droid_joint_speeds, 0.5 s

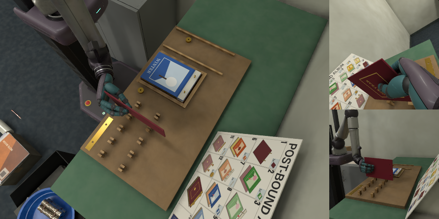R joints 18 48 -1 133 20 -82 84, 509 -197 154, 98 -1 -18, -1 -100 0, 0, tips 15 38 124, 22 53 126, 4 53 124, -13 52 121, -28 50 109. Torso joints 717. Base. Camera 741 -293 702, -21 27 -94, 84 53 -4

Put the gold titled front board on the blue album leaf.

[-0.08, -0.67, 0.63, 0.20, 0.75, 0.93, 0.31, 1.00, 0.000, 0.000, 0.000, 0.000, 0.000, 0.000, 0.000, 0.000, 0.000, 0.000, 0.000, 0.000, 0.000, 0.000, 0.000, 0.000, 0.000, 0.000, 0.000]
